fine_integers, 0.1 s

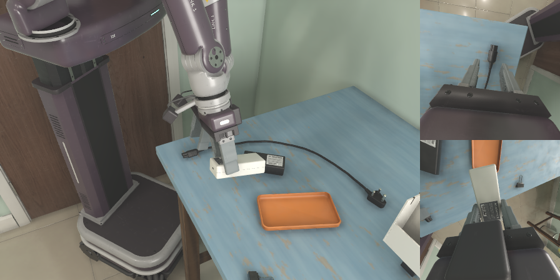R 498 -194 154, 32 -15 -94, 69 -64 33, 47. L 355 -60 55, -14 -18 -97, -77 63 0, 46. Camera 706 -662 666, -35 66 -66, 88 47 0
49800,-19399,15429,26037,11678,3404,4746,35457,-5951,5486,12544,-26459,1503,4578

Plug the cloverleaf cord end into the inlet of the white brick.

49841,-19374,15496,26038,11672,3436,3747,34715,-6375,2806,12575,-26459,1342,4578
